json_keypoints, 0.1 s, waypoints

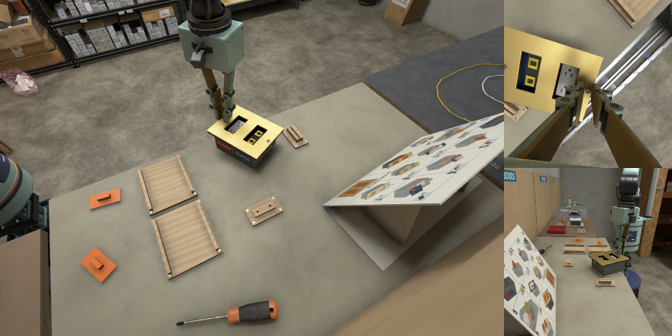R 850 -296 97, 0 0 -100, -58 81 0, 14. Base. Camera 689 -809 570, 25 52 -82, 89 -45 -1
{"arm": {"points": [849.3, -296.1, 217.3, 859.6, -309.8, 97.3, 839.5, -281.9, 97.3]}, "base": [0.0, 0.0, 0.000]}

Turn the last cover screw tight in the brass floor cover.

{"arm": {"points": [849.7, -296.8, 217.4, 865.4, -303.6, 97.3, 834.1, -289.1, 97.4]}, "base": [0.2, -0.2, 0.000]}
